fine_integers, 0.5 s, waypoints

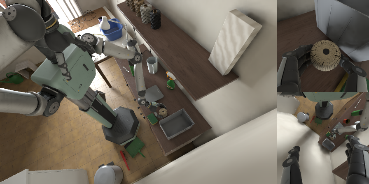R 330 -67 1654, 0 0 -100, 0 100 0, 126, tips 0 -75 145, 23 74 147, 0 74 147, -23 74 147. L 623 108 862, 77 3 -64, 4 -100 0, 68, tips 0 48 145, 23 -33 146, 0 -37 147, -23 -34 146. Camera 727 -301 1983, -30 42 -85, 93 33 -17
32978,-6728,165370,7,-31392,-2,12610,0,-7530,14509,2303,7362,14674,0,7362,14674,-2303,7362,14675,62293,10834,86195,-28290,-548,-13207,6755,0,4843,14492,2303,-3283,14608,0,-3682,14662,-2303,-3399,14625

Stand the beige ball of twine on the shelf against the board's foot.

32943,-6659,165380,-3,-31402,-11,12610,0,-7528,14510,2303,7360,14675,0,7360,14675,-2303,7360,14675,61636,9985,103566,-28169,-1010,-13112,5258,0,3461,14416,2303,-2726,14522,0,-2591,14542,-2303,-2711,14524
